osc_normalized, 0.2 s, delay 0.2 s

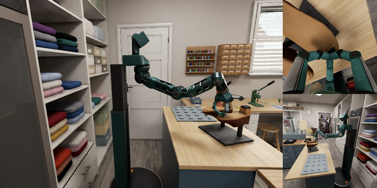R 600 -307 1102, 0 0 -100, -88 -47 0, 0, tips 0 -8 138, 8 4 138, -6 4 138. Base. Camera 161 -1211 1433, -7 98 -21, 100 7 -2

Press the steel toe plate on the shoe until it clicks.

[-0.001, 0.000, -0.038, 0.000, 0.000, 0.000, 1.00, 0.000, 0.000, 0.000, 0.000, 0.000, 0.000, 0.000, 0.000, 0.000, 0.000, 0.000, 0.000]
